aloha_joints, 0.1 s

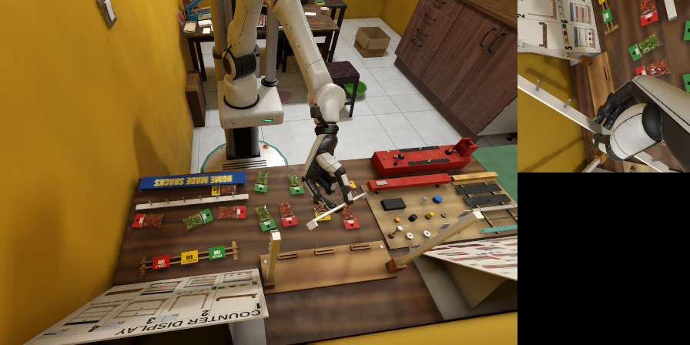R joints -27 16 114 110 -27 56, 731 215 201, 90 37 -23, 5 -60 -80, 15, tips 21 48 176, 33 85 178, 8 85 178, -14 61 80, -31 59 72. Torso joints 473. Base. Camera 1013 -53 743, -60 9 -79, 14 99 1
[-0.464, 0.278, 1.993, 1.924, -0.475, 0.986, 0.11, 0.021, 0.048, 0.176, 0.033, 0.085, 0.178, 0.008, 0.085, 0.178, -0.014, 0.061, 0.080, -0.031, 0.059, 0.072, 0.473, 0.000, 0.000, 0.000]

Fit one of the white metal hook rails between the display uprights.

[-0.465, 0.297, 1.975, 1.892, -0.463, 1.169, 0.00, 0.022, 0.061, 0.172, 0.032, 0.078, 0.176, 0.008, 0.079, 0.175, -0.014, 0.062, 0.079, -0.030, 0.059, 0.072, 0.473, 0.000, 0.000, 0.000]
